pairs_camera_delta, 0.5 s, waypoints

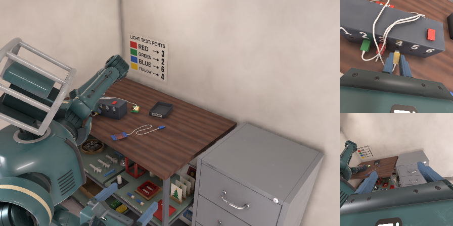R -91 207 725, 49 -35 80, 87 28 -41, 110. L -394 -11 1613, 25 30 92, 92 21 -32, 17. Base. Camera 842, 3 -87 -49

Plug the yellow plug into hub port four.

R: position x=+0 y=+0 z=+0 | L: position x=+7 y=-10 z=+16 rotation rx=-0.1 ry=+0.0 rz=+0.1 grip=-17 | base forward=+0 left=+0 turn_left=+0.0
